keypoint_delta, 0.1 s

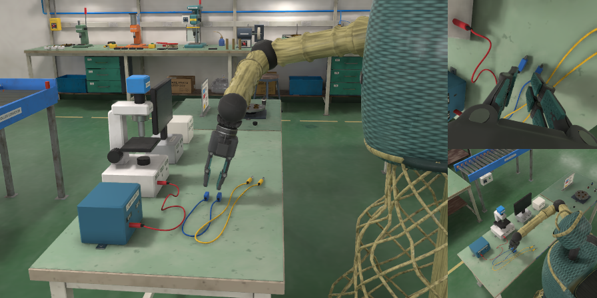R -38 527 1327, -26 96 -7, 97 26 -2, 28. Base. Camera 598, 0 31 95, 100 1 0

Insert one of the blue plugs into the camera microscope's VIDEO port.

R487501498529512501523500499 B500500500
